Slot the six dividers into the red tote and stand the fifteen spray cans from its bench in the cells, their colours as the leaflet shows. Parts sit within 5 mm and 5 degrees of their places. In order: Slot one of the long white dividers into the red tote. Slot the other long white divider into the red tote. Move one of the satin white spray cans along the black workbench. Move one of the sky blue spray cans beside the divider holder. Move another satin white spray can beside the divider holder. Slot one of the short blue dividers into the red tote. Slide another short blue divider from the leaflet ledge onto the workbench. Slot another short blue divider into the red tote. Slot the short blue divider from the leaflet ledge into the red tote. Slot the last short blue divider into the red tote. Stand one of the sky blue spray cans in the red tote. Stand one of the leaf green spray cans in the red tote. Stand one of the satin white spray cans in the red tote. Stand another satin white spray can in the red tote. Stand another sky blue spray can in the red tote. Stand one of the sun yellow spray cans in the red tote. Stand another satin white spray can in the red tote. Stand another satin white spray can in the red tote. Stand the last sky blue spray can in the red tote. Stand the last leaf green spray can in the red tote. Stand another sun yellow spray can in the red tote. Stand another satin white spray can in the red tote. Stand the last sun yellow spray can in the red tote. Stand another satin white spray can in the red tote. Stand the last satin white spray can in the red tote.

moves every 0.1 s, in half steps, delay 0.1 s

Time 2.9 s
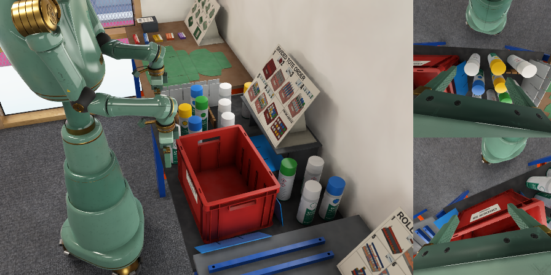C540 R464743512500600501490499599110e393689524 L450734592501600501490499600110e388687628

hold
R504498498498498499500
R519492488491490495500
R546480474480478486500e515496486
R579462461467462478500e525494473
R608440450452448471500e536490466
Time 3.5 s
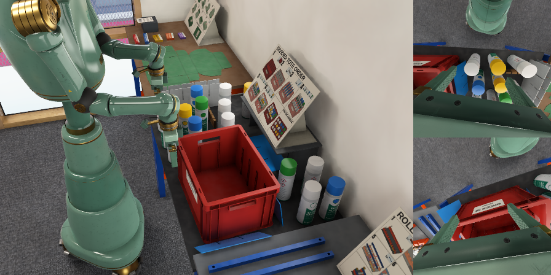C540 R474739506510599487474515595110e397688521 L450735592501600501490499600110e388687628

R634414447439436466500e544486461
R655386454427424462500e548482454
R666360471416416462500e552476447
R665340493405414460500e553468441
R653330521400412462500e548464438
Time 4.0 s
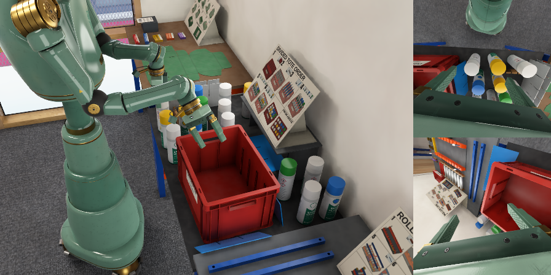C540 R515707496562562452442577526110e411682508 L450735592501600501490499600110e388687628

R628336550395414466500e544460438
R602354572395418470500e539458437
R574386583398424477500e534456439
R551420583405432481500e527458442
R530450576414440484500e522460448
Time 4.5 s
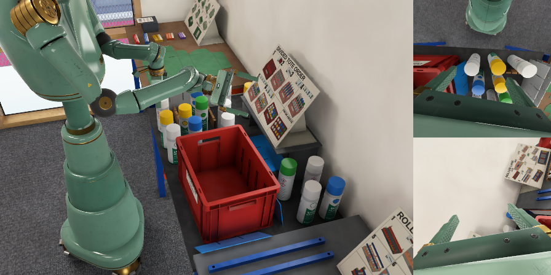C540 R541673514598507482481559421110e421671492 L450735592501600501490499600110e388687628

R513476561427452489500e515464455
R504492544443462494500
R499500530460474497500
R498502515478484498500
R499500506
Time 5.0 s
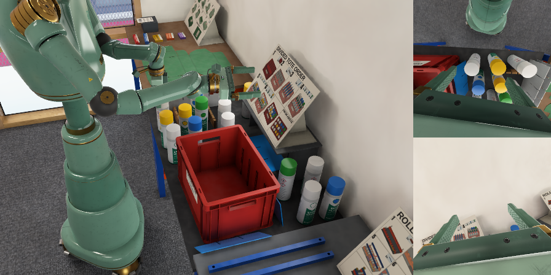C540 R542671524599500511511516402110e424664484 L450735592501600501490499600110e388687628

R499500502498498499500
hold
hold
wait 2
R499500502497498501500
R499502506489494498500
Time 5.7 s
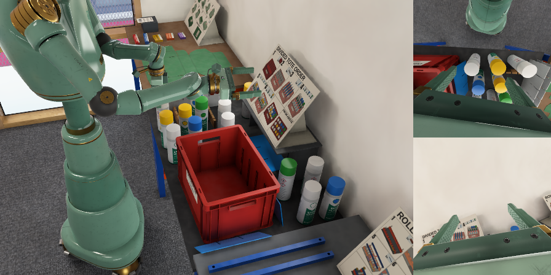C540 R542671525599500513513514402110e424664484 L450735592501600501490499600110e388687628

R496506511475486499500
R493518517459476499500
R485532517441466498500
R477554507427458501500
R465576489415452506500
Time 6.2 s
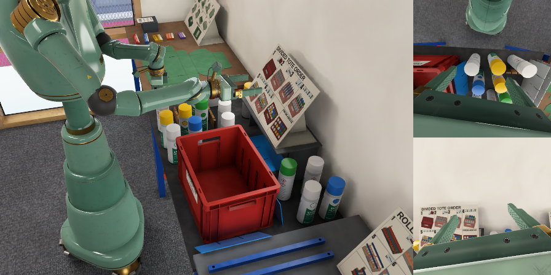C540 R539679528593510535537472411110e425658477 L450735592501600501490499600110e388687628

R448600458408446511500
R430622419402444516500
R410632377401444525500
R392628336405446535500e479440446
R373614306410448542500e475440448
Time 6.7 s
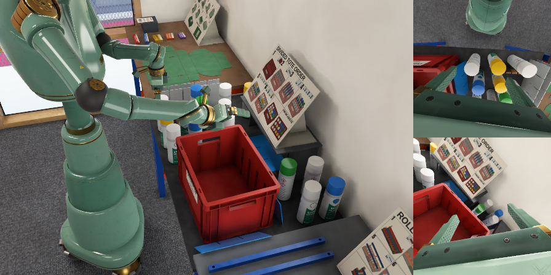C540 R519710503563564545575435488110e421643462 L450735592500600501490499600110e388687628

R359592291419452547500e472446453
R347568287430460552500e467454457
R350540302443468550500e468460465
R361520330455474545500e468466472
R382506365467480541500e476474481
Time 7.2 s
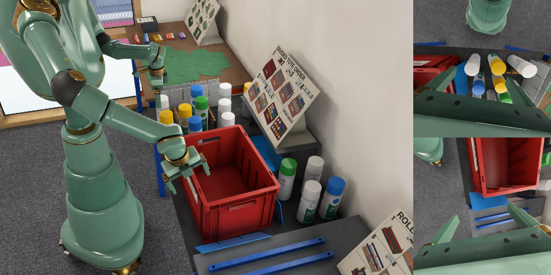C540 R480726451516598511587481546110e412631451 L450735592501600501490499600110e388687628

R412498406477488531500
R448496446486494520500
R479498481
hold
hold
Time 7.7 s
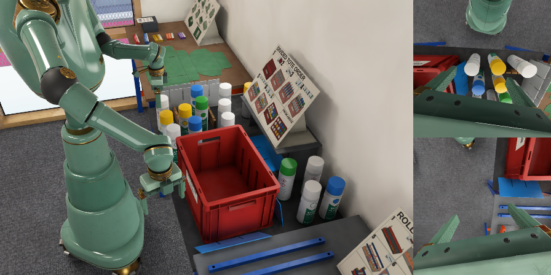C540 R468726437500600500585500552110e409629449 L450735592501600501490499600110e388687628

R500500500
hold
hold
hold
Re498500499 Le499506497
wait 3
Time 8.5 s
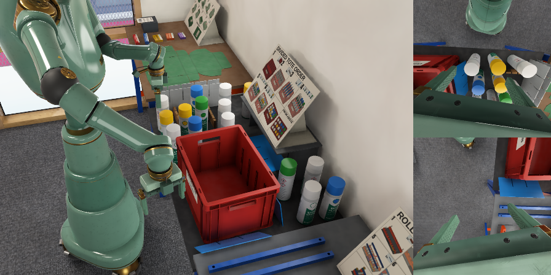C540 R468726437500600500585500552110e409629449 L450735592501600501490499600110e388688628

hold
hold
L505500503502500497500
L519500507503498490500
L538498511507494481500
L558498516510494471500
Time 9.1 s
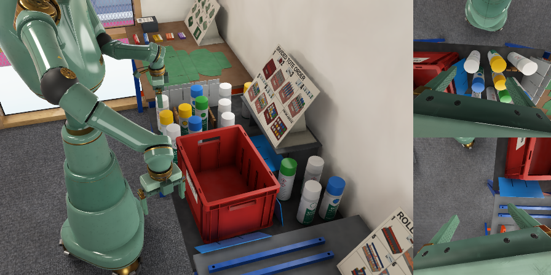C540 R468726437500600500585500552110e409629449 L453735593506600503489498599110e389687629

L577494523512496460500
L597486529513498450500
L612476531514504441500
L620464529514512436500
L620452525515522432500e542476559
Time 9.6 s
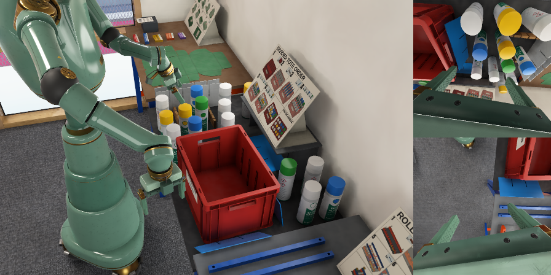C540 R468726437500600500585500552110e409629449 L481730600552584515487491599110e399684640

L613442518515530432500e540472566
L598438507514540436500
L578442497516546445500
L558450492519550453500
L538464490518548462500
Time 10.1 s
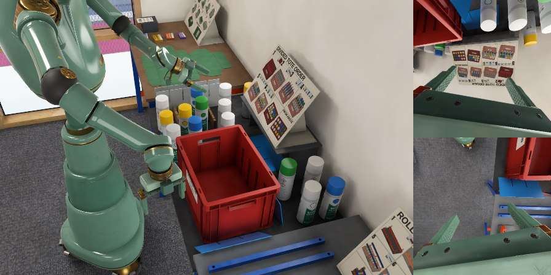C540 R468726437500600500585500552110e409629449 L506715600590544496515476596110e408676654

L522476490516544472500
L510488492516538481500e516474535
L503494495514528488500e514478527
L501498498509518493500
hold
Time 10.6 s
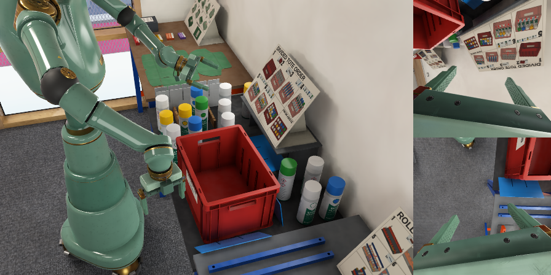C540 R468726437500600500585500552110e409629449 L509712598592531475537461584110e412671662

hold
hold
hold
L498500499503504499500
L498500499508512495500
L496504500511522493500
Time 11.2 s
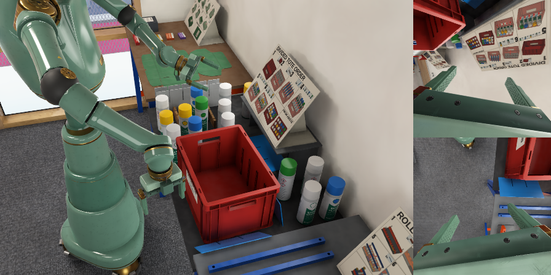C540 R468726437500600500585500552110e409629449 L509712598590530470541457581110e412669663

L491510504517532494500
L484520511526542495500
L474534520533550499500e512462539
L460552539541554506500e513456545
L447570566547554514500
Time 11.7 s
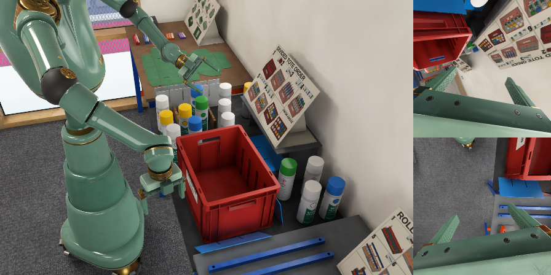C540 R468726437500600500585500552110e409629449 L504718601577537448563441551110e414664670

L436584597552552522500e504456549
L427588631559550530500e499454548
L417588664562542537500e498452547
L414574688563532542500e494452545
L413554697561524543500e493456540
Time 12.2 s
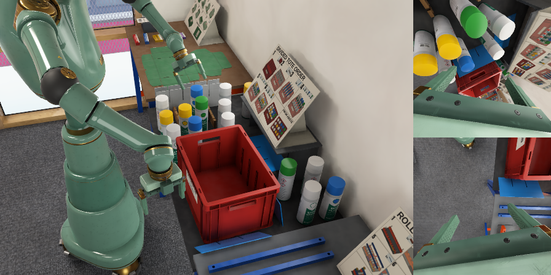C540 R468726437500600500585500552110e409629449 L483742640534584457588455482110e414650686

L415534694557516541500e491460534
L422514679552508538500e492466530
L434502651543504533500e495472520
L448494616532500524500e495480516
L468492574521500515500e497486510
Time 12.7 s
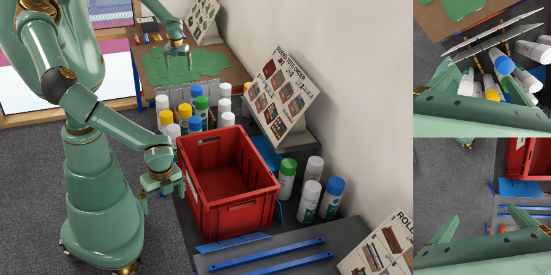C540 R468726437500600500585500552110e409629449 L465746684504600495593495465110e411641693

L482496534511500509500e501496503
L495498509
hold
hold
R500500504
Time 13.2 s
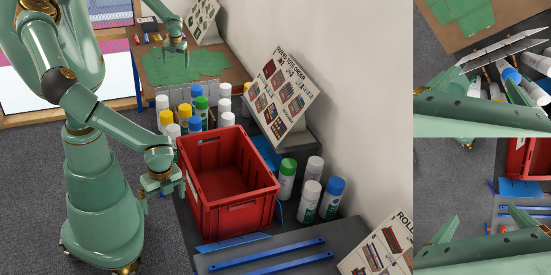C540 R468726437500600500585500552110e409629449 L463746688500600500594500465110e411641694

R505504526500498500500
R512510554500496500500
R519518578500494500500
R522522597500492500500
R524524605500492500500
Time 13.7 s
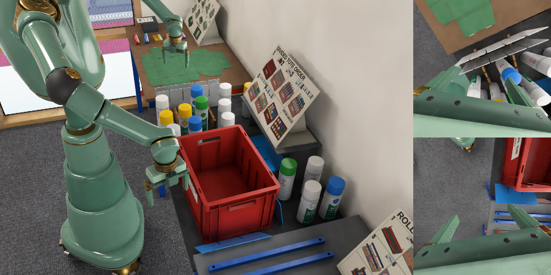C540 R471729450500600500584500555110e412630451 L463746688500600500594500465110e411641694

R526524606500492500500
R524524605500492500500
R524522605500492500500e546516541
R524522605500492500500e547516546
R524522605501492498500e547520551
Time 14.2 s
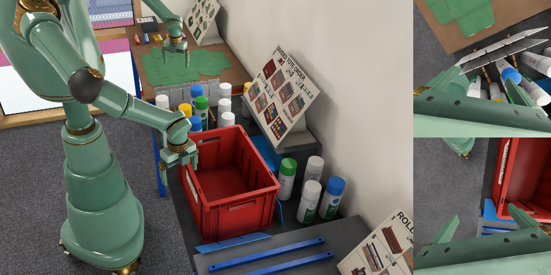C540 R479736482500600500579500562110e425636462 L463746688500600500594500465110e411641694

R522524604500492500500
R523522602500492500500
R524522605500492500500
R524522598501492498500
R519518578501494498500
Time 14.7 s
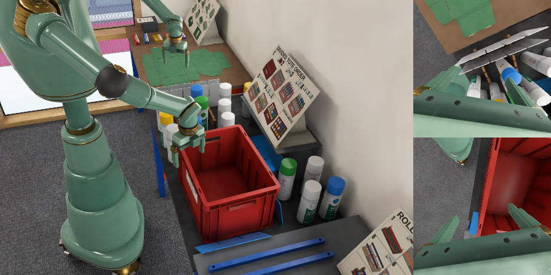C540 R485742507500600500574501567110e434641476 L463746688500600500594500465110e411641694

R513512557500496500500
R506506529
R501500510
hold
hold
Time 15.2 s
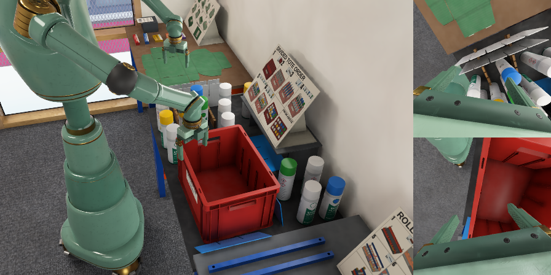C540 R487744517500600500573501569110e439645486 L463746688500600500594500465110e411641694

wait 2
L500498500
hold
Re502498497 Le498500503
hold
Re501502491 Le498502508
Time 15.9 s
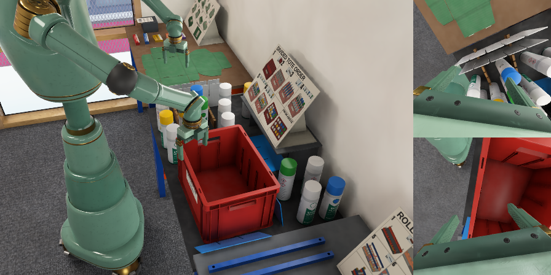C540 R487744517500600500573500569110e439645485 L463746688500600500594500465110e411641694

hold
Re501504491 Le495504509
R500496500e502504489 Le495504509
Re500508488 Le497506510
Re500508488 Le496506511
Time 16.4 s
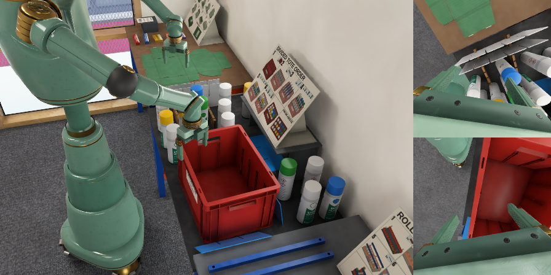C540 R487744517500600500573500569110e439646483 L463746688500600500594500465110e410642696

Re500508488 Le494508510
Re500510488 Le494508510
Re501510487 L500496500e494508510
Re499512486 Le493510512
Re499512486 Le493512512
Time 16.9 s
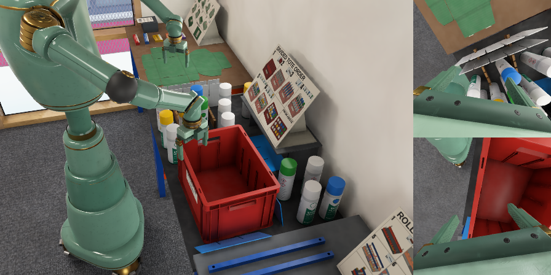C540 R487744517500600500573500569110e439649479 L463745688500600500594500465110e408644700

Re499514486 Le493514512
Re499516486 Le493514512
R500498500e499514486 Le493516512
Re499516486 Le490518513
R497498501500498500500e499518486 L500498500e490518513
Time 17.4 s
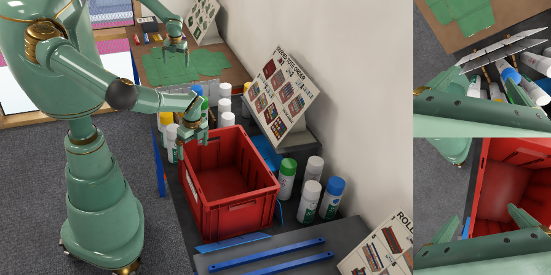C540 R487744517500600500573500569110e439654475 L463745688500600500594500465110e406648703

R499498502e499518486 Le491518511
Re498518487 Le491520511
Re500518488 Le489520510
Re500520488 Le491520511
Re498522487 Le489524510
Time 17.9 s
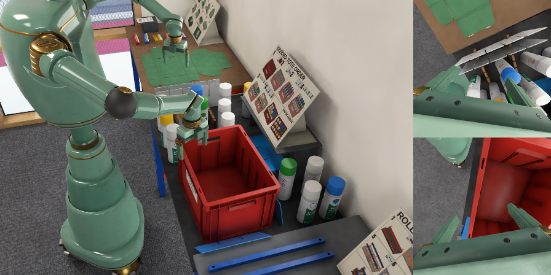C540 R487744517500600500572500569110e439659472 L463745688500600500594500465110e403654706

Re500520488 Le490524508
Re500520488 Le490524508
Re500522488 Le490526508
Re499524490 Le490528508
Re499522490 Le491526507
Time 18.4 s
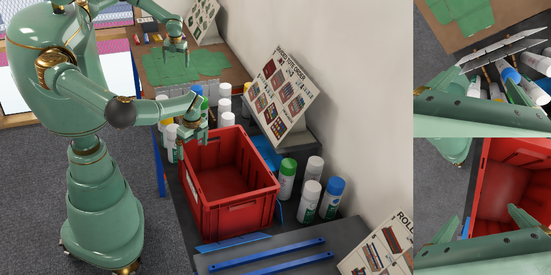C540 R487744517500600500572500569110e438665469 L463745688500600500594500465110e400661709

Re499520490 Le493524508
R497500501e499522490 L499500502e491528507
Re499522490 Le491528507
Re501522491 Le494528506
Re501524491 Le494530506
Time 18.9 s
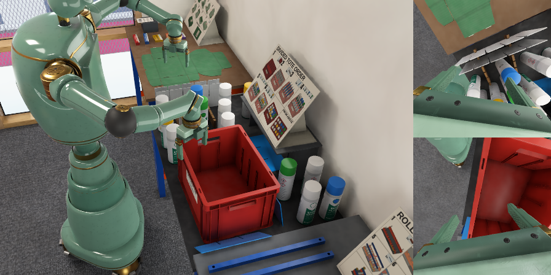C540 R487744517500600500572500569110e438671466 L463745688500600500594500465110e398668711

Re501526491 Le494532506
Re500526493 Le493536508
Re501522494 Le495530504
Re501522494 Le498528503
R497502501e501524494 Le497532505
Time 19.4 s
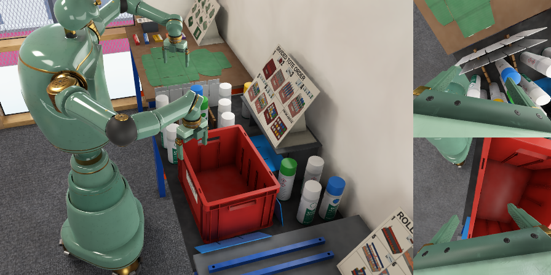C540 R487744517500600500572500569110e438676464 L463745688500600500594500465110e396675712

Re501522494 Le498532503
Re501524494 Le500532504
Re503524495 Le500532504
Re503524495 Le500534504
Re503526495 Le501534503
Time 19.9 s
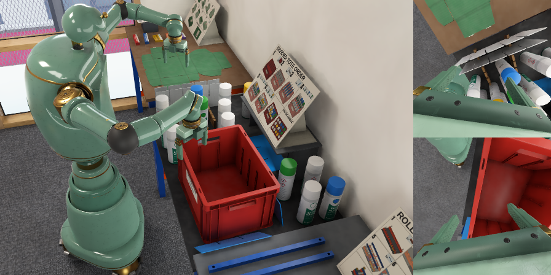C540 R487744517500600500572500569110e439684463 L463745688500600500594499465110e395685714

Re502522497 Le501530503
Re502518497 Le503524502
Re502516497 Le503522502
R498502499502500501500e502516497 Le502522501
R500502500e501516498 Le502520501
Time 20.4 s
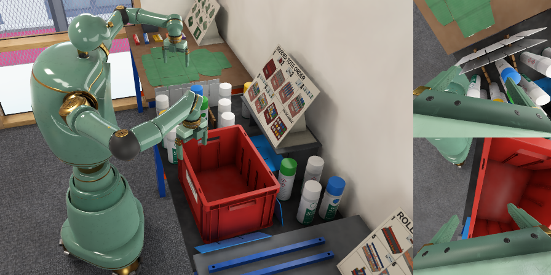C540 R487744517500600500572500569110e439689462 L463745688500600500594500465110e395692715

Re503514499 L500502500e504518500
R499500502e503510499 Le504516500
Re503510499 Le504514500
Re503510499 Le503512499
hold
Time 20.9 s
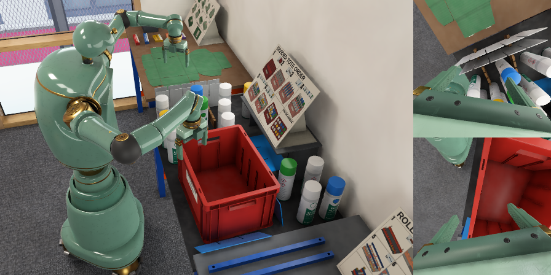C540 R487744517500600500572500569110e440692462 L463746688500600500594500465110e396697715

hold
R498500499 Le502508501
R498502499
hold
hold
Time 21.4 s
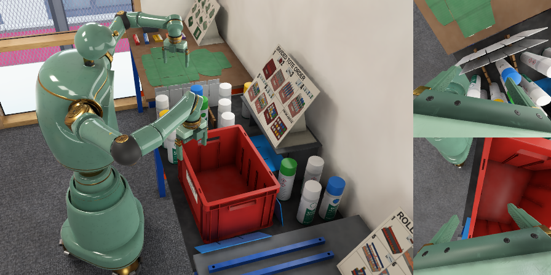C540 R487744517500600500572500569110e440693461 L463746688500600500594500465110e396698715

hold
hold
B502497501
B506491502
B510484503
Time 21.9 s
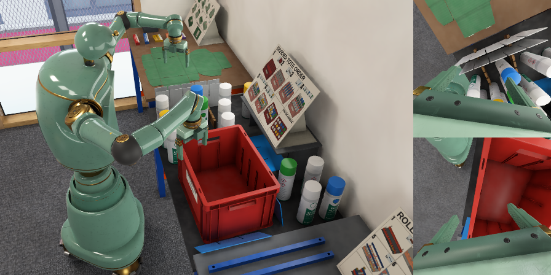C540 R488744517500600500572500569110e441693461 L463746688500600499594500465110e396698715

L502500497502500501500 B514477505
B517472506
B520468507
B522464508
B524461509
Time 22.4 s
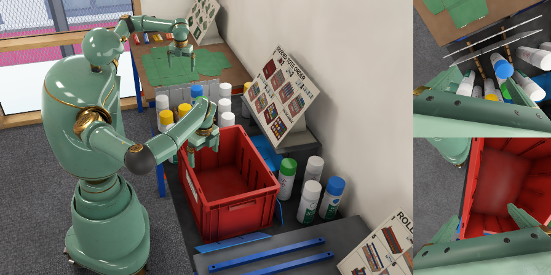C540 R501744505500600500570500571110e456693447 L472746675500600500595500467110e405698700

B525459509
B526459509
B525460509
B524461508
B522465507
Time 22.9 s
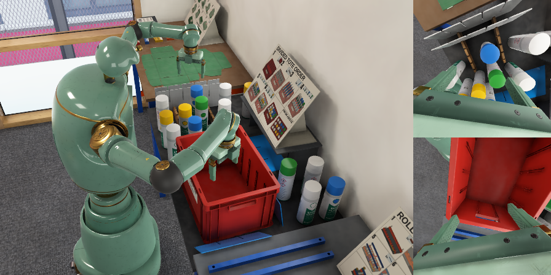C540 R519744489500600500568500573110e476693430 L485746658500600500596500471110e417698681

B519469507
B516474506
B513479505
B509486503
B504493501
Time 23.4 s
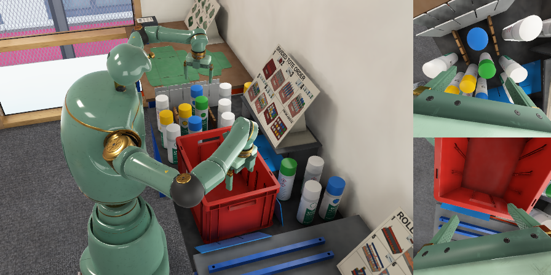C540 R531745480500600500567500575110e488693421 L493746648500600500596500473110e424698670

hold
hold
hold
hold
L496502514500510500493
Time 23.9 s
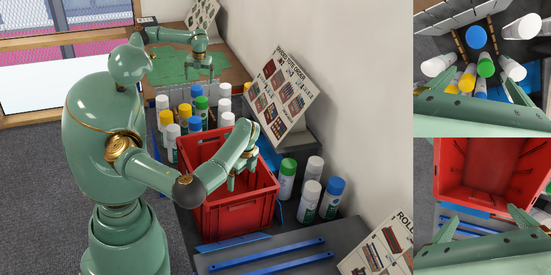C540 R531744479500600500567500575110e488693420 L493746648500600500596500473110e424698669

L491506532500520500481
L486512543500528500500
L487514550500534500488
L486514555500538500500
L485516554500538500488
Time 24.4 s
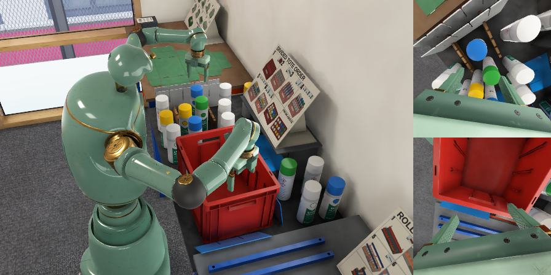C540 R531744479500600500567500575110e488693420 L490749660499600500585500447079e419701670

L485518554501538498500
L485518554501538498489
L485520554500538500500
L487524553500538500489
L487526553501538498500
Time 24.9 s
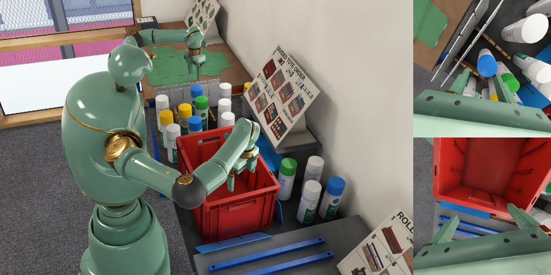C540 R530744479500600500567500575110e488693420 L486754673500600499564500423045e415704671

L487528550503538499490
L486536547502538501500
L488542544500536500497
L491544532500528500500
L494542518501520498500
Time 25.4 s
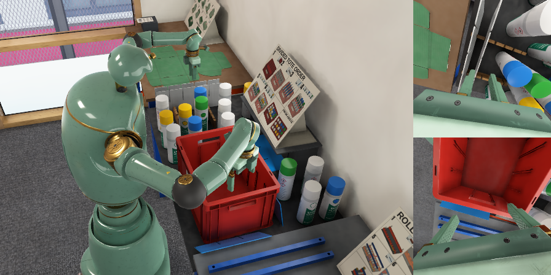C540 R531744480500600500567500575110e488693420 L483765686499600500532500405032e413707671

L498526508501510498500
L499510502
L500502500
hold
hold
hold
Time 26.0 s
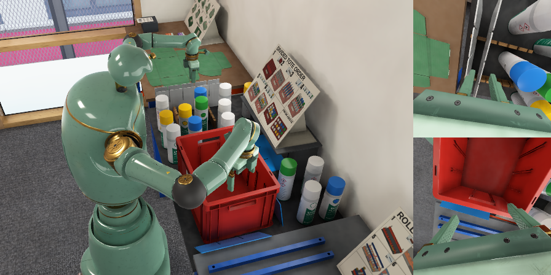C540 R531744479500600500567500575110e488693420 L483769687500600500528500404032e413708671

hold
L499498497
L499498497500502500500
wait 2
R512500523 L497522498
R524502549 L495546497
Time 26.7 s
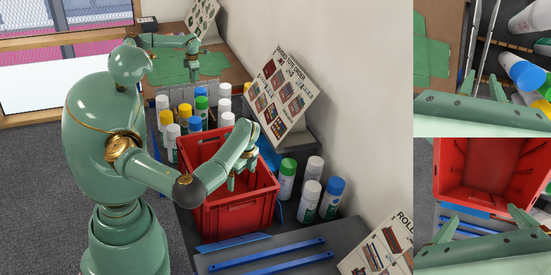C540 R531744481500600500567500575110e490692422 L483770687500600500527500404032e413708671

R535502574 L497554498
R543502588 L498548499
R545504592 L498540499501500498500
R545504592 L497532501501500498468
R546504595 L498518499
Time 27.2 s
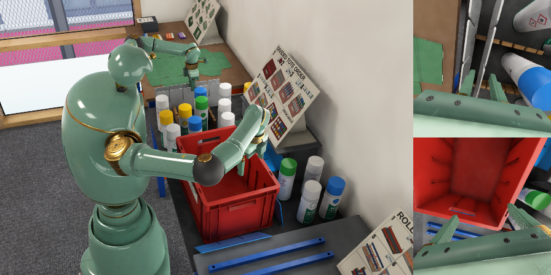C540 R543746504499600500567501575110e503690443 L482783686500600501527501404027e414710671

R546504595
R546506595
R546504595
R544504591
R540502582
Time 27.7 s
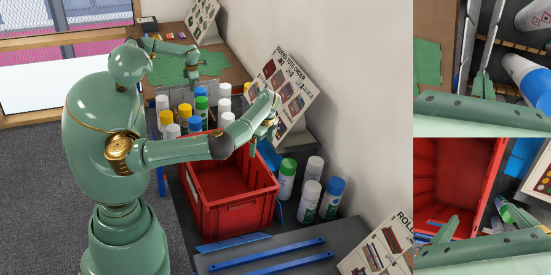C540 R556747529499600500567501575110e510693473 L482784686500600500527500404002e414710671

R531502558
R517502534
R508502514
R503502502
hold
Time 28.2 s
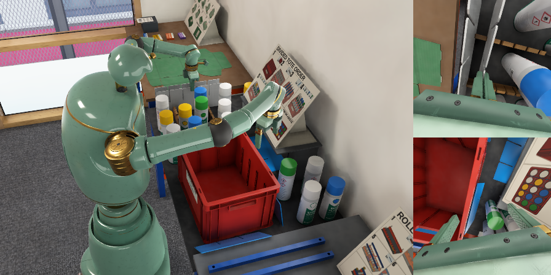C540 R560748538500600500566500575110e510695486 L482784686500600500527500404002e414710671

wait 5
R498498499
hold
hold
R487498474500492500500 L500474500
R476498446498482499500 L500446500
